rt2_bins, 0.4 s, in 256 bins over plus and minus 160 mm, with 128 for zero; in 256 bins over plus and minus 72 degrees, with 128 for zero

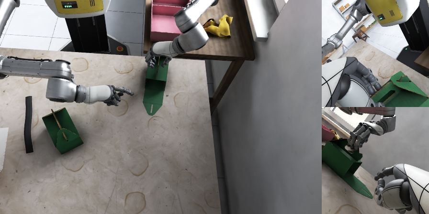R 654 97 68, 5 47 -88, 9 88 47, 0, tips 27 85 101, 31 119 131, 5 44 71, -11 41 64. L 525 295 120, -1 -6 -100, 43 90 -6, 24, tips 15 -30 134, 25 -70 136, 6 -71 135, -11 -71 131. Base. Camera 1163 76 944, -45 19 -87, 23 97 9

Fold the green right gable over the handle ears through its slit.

0 128 128 128 128 128 128 255 128 128 128 128 128 128 128 128 128 128 128 128 117 132 129 133 128 120 195 128 128 128 128 128 128 128 128 128 128 128 128 128 128 128
